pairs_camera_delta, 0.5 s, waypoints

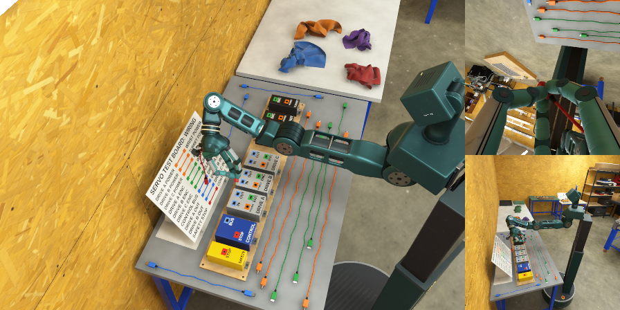R 3 67 1405, 51 83 22, 77 -56 31, 2, tips 0 -1 146, 12 7 152, -12 7 152. Base. Camera 1556, -5 -62 -78

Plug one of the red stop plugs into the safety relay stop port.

position x=-4 y=+73 z=+44 rotation rx=+19.3 ry=-8.0 rz=-11.8 grip=+3 thumb thumb_x=+0 thumb_y=+5 thumb_z=-3 index index_x=-24 index_y=-14 index_z=-16 middle middle_x=+24 middle_y=-14 middle_z=-16 | base forward=+0 left=+0 turn_left=+0.0
